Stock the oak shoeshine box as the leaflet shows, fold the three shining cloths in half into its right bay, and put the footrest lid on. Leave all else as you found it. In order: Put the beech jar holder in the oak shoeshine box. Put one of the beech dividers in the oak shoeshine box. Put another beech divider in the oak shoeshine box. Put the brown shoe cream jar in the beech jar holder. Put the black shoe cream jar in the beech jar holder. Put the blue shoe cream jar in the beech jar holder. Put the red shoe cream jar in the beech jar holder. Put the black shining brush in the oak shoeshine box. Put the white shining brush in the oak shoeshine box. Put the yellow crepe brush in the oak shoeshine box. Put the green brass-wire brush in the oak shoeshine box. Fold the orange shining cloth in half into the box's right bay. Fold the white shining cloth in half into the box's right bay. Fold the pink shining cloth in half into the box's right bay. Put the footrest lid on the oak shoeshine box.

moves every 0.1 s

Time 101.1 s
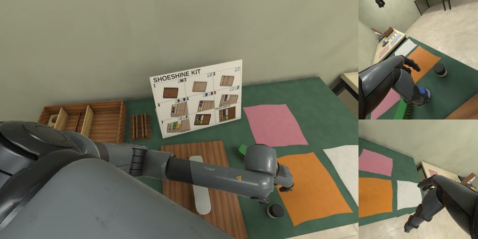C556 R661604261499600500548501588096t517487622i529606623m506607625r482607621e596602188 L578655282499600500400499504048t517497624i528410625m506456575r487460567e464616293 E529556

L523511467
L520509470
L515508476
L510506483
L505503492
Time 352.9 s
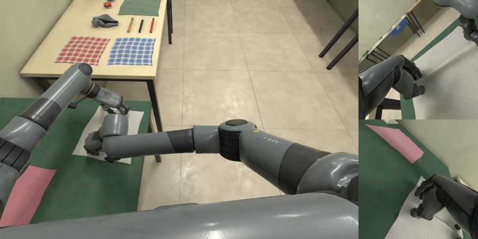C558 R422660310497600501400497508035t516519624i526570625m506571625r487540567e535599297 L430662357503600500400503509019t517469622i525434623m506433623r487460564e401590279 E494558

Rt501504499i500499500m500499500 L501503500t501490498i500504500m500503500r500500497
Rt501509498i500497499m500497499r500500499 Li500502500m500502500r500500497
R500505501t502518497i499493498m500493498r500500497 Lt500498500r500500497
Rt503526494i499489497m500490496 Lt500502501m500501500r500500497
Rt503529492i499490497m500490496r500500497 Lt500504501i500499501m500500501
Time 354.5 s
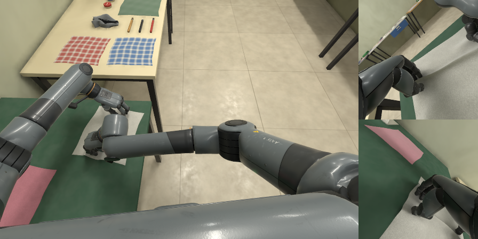C558 R421660310496600501400496508030t516524624i526573626m506569625r487540567e535599296 L431662357503600500400503509014t517465622i525436624m506434624r487460564e401590279 E494558

R503505502499500499500t500489501i500495499 Li500500501
R503505502499500498500 L499503501500500502500
R503505501500500497500t500490501 L499503501500500503500r500500501
R503505501500500496500 L499503501500499503500
hold
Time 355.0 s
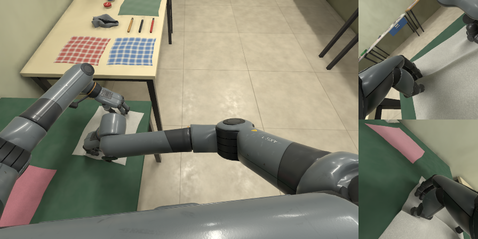C558 R421660310500600500400500508034t517519624i526570625m506569625r487540567e534598297 L431662357500600500400500509017t517469623i525436625m506434624r487460566e401590279 E494558

Rt500494501 Lt500501500
Rt500499500i500497499m500499500
Rt500505499i500498499
Rt501516496i499493498m500495498r500500498 Lt500502500m500500501r500500501
Rt502525494i499489498m500491497r500500497 Li500499500
Rt503530492i499487497m500488496 Lt500500501i500501500
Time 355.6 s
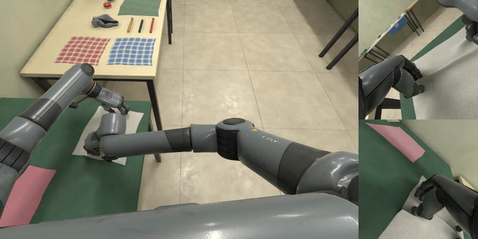C558 R421660310500600500400500508018t517530622i525565624m506564623r487540565e533598297 L431662357500600500400500509018t517470623i525436625m506435625r487460566e401590279 E494558

Rr500500497 Lt500499500
Rt501511496i499490497m500493498r500500497 Lt501492498i500504499m500504499r500500499
Rt500506498r500500497 Lt501485495i499509497m500508497r500500497
Rt500506498m500495499r500500497 Lt501486496m500508497
R501503501t501508497i499490497m500494498r500500497 Lt502484494i499511497m500508497r500500497
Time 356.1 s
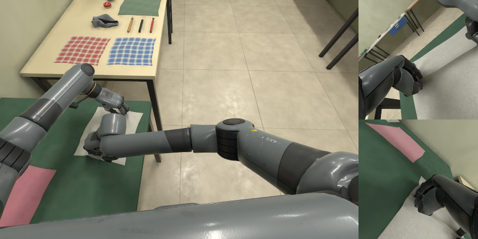C559 R421660310500600500400500508000t518545618i525559623m506556621r487540561e533598297 L431662357500600500400500509001t518458620i525440623m506441622r487460564e401590278 E494558

Rm500494498 L499502500t499509503i500496501m500499502r500500503
Rt501507498i499490498r500501498 Lt500504501i500500501m500499501r500500502
Rt500506499i499492498m500496499r500501498 Lt501494498i500505499m500504499r500500499
Rt500505499 Lt502486495i499507498m500506497
Rt501511496i499489497m500493498r500501499 L499503500t499507503i500498501m500497502r500500499
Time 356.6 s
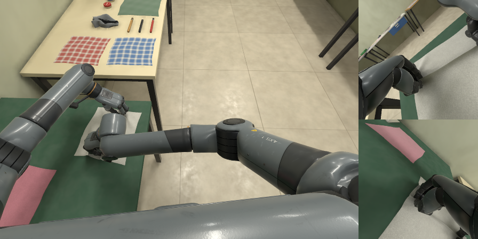C559 R421660310500600500400500508000t518544620i525559624m506555622r487541557e533598297 L431662357500600500400500508000t518457620i525441624m506444622r487460563e401590278 E494558

Lt499506503i500499501m500497502r500500503
Rt501510496r500501499 Lt500496499i500504499m500502500r500500501
Rt501511496i499489496m500493497 Lt502482493i499509497m500510496r500499498
Rt501515494i499487495m500492496 Lt503478491i499512496m500511495r500500497
Rm500491496 Lt502482492r500500497
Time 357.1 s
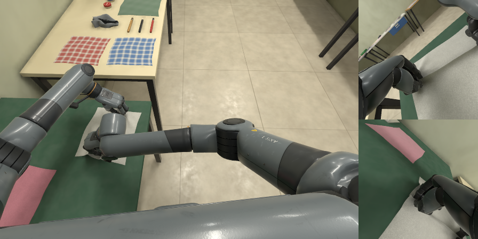C559 R421660310500600500400500508000t518544620i524558624m506554623r486542556e533598297 L431662357500600500400500509000t517457621i525442624m506445623r487459563e401590278 E494558

Ri499486495 Lr500500497
Li499511496m500509496
Rt501515493 Lr500500497
Lr500499497
Rt501516493 Lt503482492i499512496
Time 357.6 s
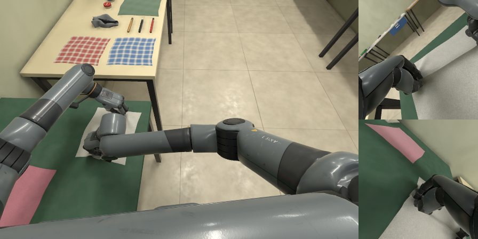C558 R421660310500600500400500508000t518544620i524558625m506554623r486542556e533598297 L431662357500600500400500508000t517457621i524442624m506445623r487459558e401590278 E494558

hold
Lr500499499
Ri499485495m500491496 Lm500510496
R501504501 L497502501
R501502501 L497500500
R502500501t502517492i499485494m500490495 L498497500t503481491i499512496
R502497501 L499493500
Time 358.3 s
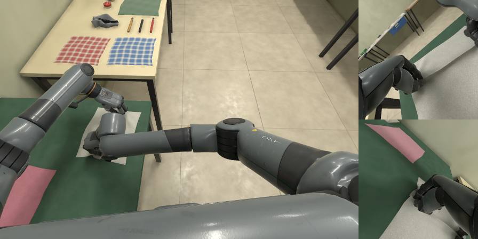C559 R422659310500600500400500508000t518544621i524557625m506553623r486542556e534598297 L431661357500600500400500509000t517457622i524444624m506446623r486457557e400590278 E494558

R501493501t502518492 L500490500
R500489500 L501489500t503480491m500510495
R500488500 L500488500i499512495
R500486500i499485494 L500485500e493493499
R500483500 L500483500
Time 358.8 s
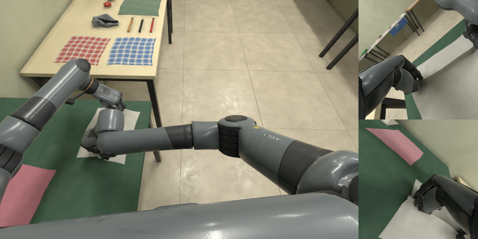C559 R422654310501600500400501508000t518544621i524557625m506552623r486542556e535596298 L431655357500600500400500508000t517457622i524444624m506447624r486457557e398588277 E494558

R500480500 L500480500
R500478500 L501478499500501500500
R500476500e501491509 L500476499
R500475500 L500475500
R500474501 L500475500
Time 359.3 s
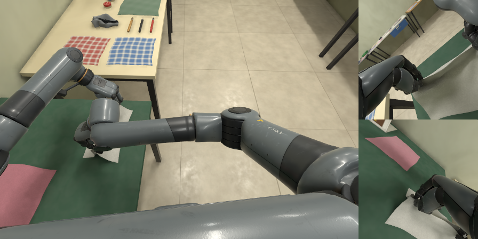C559 R422642310501600500400501508000t518544621i524557625m506552623r486542556e536593302 L431643357499600500400499509000t517457622i524444624m506447624r486457557e394584276 E494558

R499474500 L501474500
R499474499 L500474499
R500475500 L500475499
R500476500 L500476500
R500478500 L500478500
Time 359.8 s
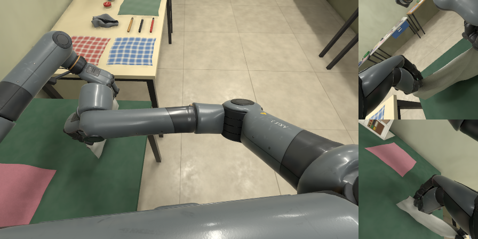C559 R422628310501600501400501508000t518544621i524557625m506552623r486542556e536589305 L431629357500600500400500509000t517457622i524444624m506447624r486457557e391580276 E494558

R501480501499499500500 L501480500500499500500
R502481501500498500500 L502481501500498500500
R506482502500497500500 L503481503500497500500
R510483505500497500500 L505483505500497500500
R514483507500497499500 L508484508500497500500
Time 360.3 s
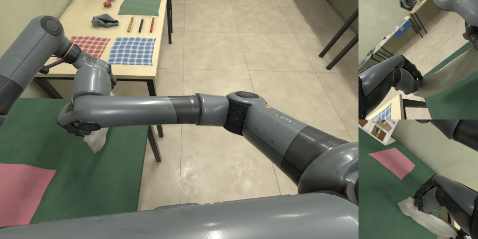C559 R424619311501600500400501504000t518544621i524557625m506552623r486542556e538585308 L432619358499600501400499505000t517457622i524444624m506447624r486457557e390577276 E494558

R517484509500497499500 L511484510499497500500
R521485511499497500500 L512484511499497500500
R524485512499496500500 L513484512500497500500e505491511
R527486513500496500500 L514485513501496500500
R528486514500497500500 L515485515501496500500
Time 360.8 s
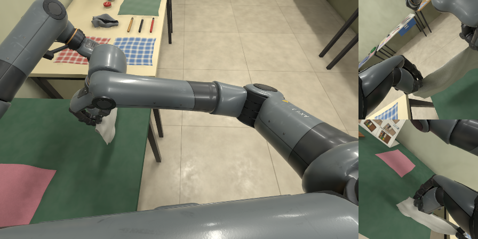C559 R436611317501600500400501498000t518544621i524557625m506552623r486542556e547582311 L438611364499600500400499499000t517457622i524444624m506447624r486457557e393574282 E494558

R527487514499497500500 L515487515500497500500
R526489513499497499500 L514489514500497500500
R521491511500498499500 L512491511
R515493507 L509493508500498500500
R509496504500499500500 L505495505
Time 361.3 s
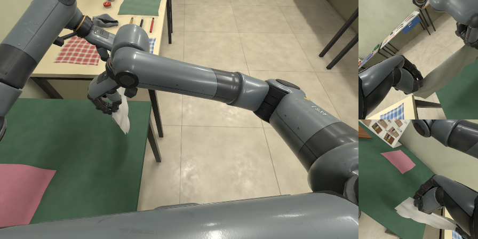C559 R448605324501600500400501494000t518544621i524557625m506552623r486542556e557580312 L445605370499600500400499494000t517457622i524444624m506447624r486457557e398571288 E494558

hold
L500500500
hold
hold
hold
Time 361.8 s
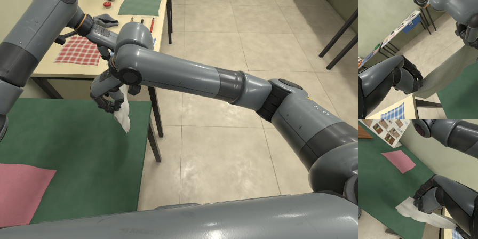C559 R449605324501600500400501493000t518544621i524557625m506552623r486542556e558580312 L446605371499600500400499494000t517457622i524444624m506447624r486457557e398571289 E494558

hold
hold
hold
hold
B498500500
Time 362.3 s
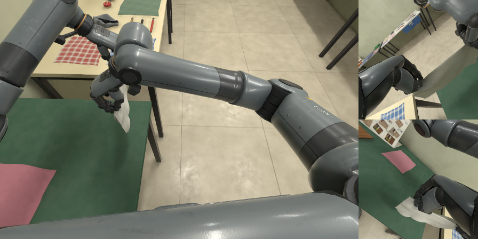C559 R449605324501600500400501493000t518544621i524557625m506552623r486542556e558580312 L446605371499600500400499494000t517457622i524444624m506447624r486457557e398571289 E494558

B491500500
B482500500
B473500500
R501498495 B465500500
B458500500
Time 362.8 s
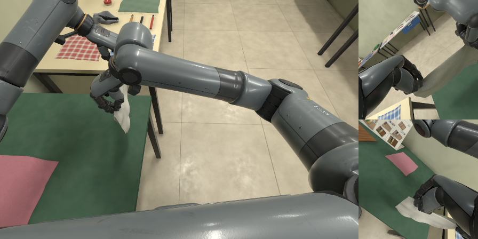C559 R449605324501600500400501493000t518544621i524557625m506552623r486542556e558580312 L446605371499600500400499494000t517457622i524444624m506447624r486457557e398571289 E494558

B452500500
B445500500
B439500500
B436500500
B432500500
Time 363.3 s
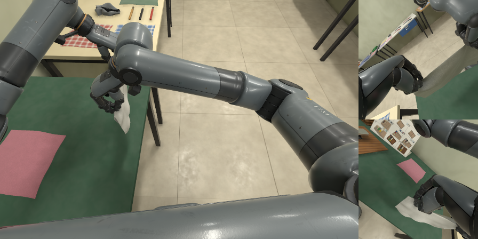C559 R449605324501600500400501493000t518544621i524557625m506552623r486542556e558580312 L446605371499600500400499494000t517457622i524444624m506447624r486457557e398571289 E494558

B429500500
B429500500
B429500500
B430500500
B431500500
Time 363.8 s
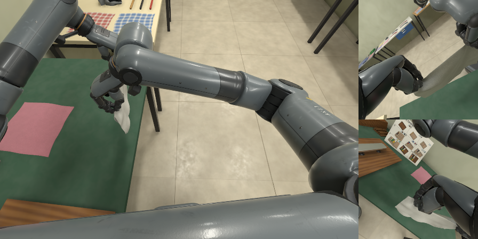C559 R449605324501600500400501493000t518544621i524557625m506552623r486542556e558580312 L446605371499600500400499494000t517457622i524444624m506447624r486457557e398571289 E494558

B435500501
B439500501
B444500500
B450500500
B456500500
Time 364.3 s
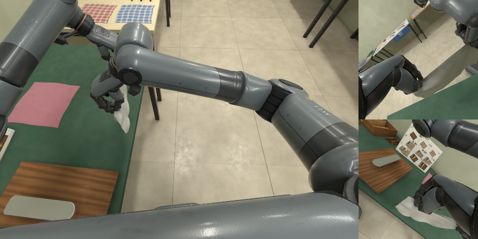C558 R449605324501600500400501493000t518544621i524557625m506552623r486542556e558580313 L446604371499600500400499494000t517457622i524444624m506447624r486457557e398571290 E494558

B463500500
B471500500
B480500500
B489500500
B496500501
